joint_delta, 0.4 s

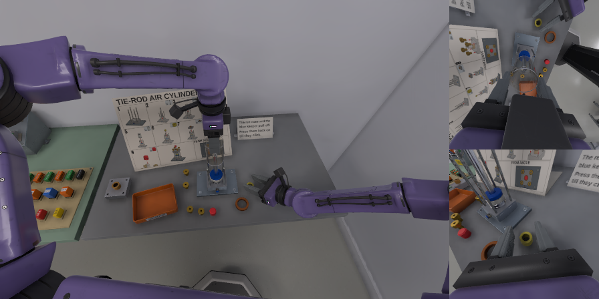R joints 93 43 40 112 -66 27 135, 481 -58 41, 50 74 -46, 83 -56 0, 44. L joints 129 23 56 97 -29 -87 3, 489 77 258, 0 0 -100, -98 -19 0, 57. Torso joints 821. Base. Head 6 51. Camera 126 8 681, 62 6 -78, 10 -99 0

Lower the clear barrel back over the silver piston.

R501500500501500500500500 L423495476522390595501490 B500500500
